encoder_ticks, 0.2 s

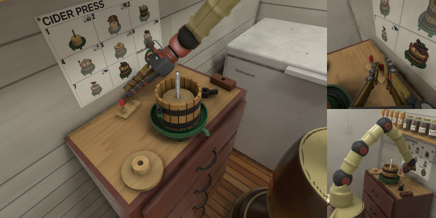R joints 17 29 7 104 -91 -44 -128, 758 -18 74, 63 53 -56, 64 -77 0, 13. Torso joints 73. Camera 405 435 493, 33 -65 -69, -92 -39 -7
2238,2374,2123,3233,1009,1553,589,13,73

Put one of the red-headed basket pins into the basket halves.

2239,2359,2112,3234,982,1551,625,0,73
